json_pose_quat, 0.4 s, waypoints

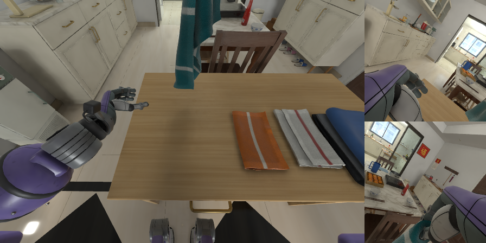R 604 -47 1271, 36 -20 -91, 74 -53 41, 0, tips 11 39 125, 22 51 126, 5 53 126, -13 47 122. L 490 147 916, 62 -66 -42, -73 -68 0, 62, tips 15 -8 124, 21 -85 125, 4 -86 125, -13 -86 122. Base. Head 0 54. Camera 182 0 1213, 58 0 -81, 0 -100 0
{"right": {"position": [0.604, -0.047, 1.271], "rotation": [0.176, 0.868, 0.449, 0.116], "gripper": 0.000, "thumb": [0.011, 0.039, 0.125], "index": [0.022, 0.051, 0.126], "middle": [0.005, 0.053, 0.126], "ring": [-0.013, 0.047, 0.122]}, "left": {"position": [0.490, 0.147, 0.916], "rotation": [0.214, 0.773, -0.337, 0.493], "gripper": 0.062, "thumb": [0.015, -0.008, 0.124], "index": [0.021, -0.085, 0.125], "middle": [0.004, -0.086, 0.125], "ring": [-0.013, -0.086, 0.122]}, "base": [0.000, 0.000, 0.000], "head": [0.000, 0.951]}

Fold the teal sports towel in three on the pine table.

{"right": {"position": [0.607, -0.040, 1.269], "rotation": [0.143, 0.902, 0.371, 0.167], "thumb": [0.022, 0.086, 0.097], "index": [0.018, 0.024, 0.111], "middle": [0.005, 0.038, 0.117], "ring": [-0.013, 0.047, 0.121]}, "left": {"position": [0.496, 0.141, 0.914], "rotation": [0.191, 0.786, -0.297, 0.507], "gripper": 0.063, "middle": [0.004, -0.085, 0.125]}}
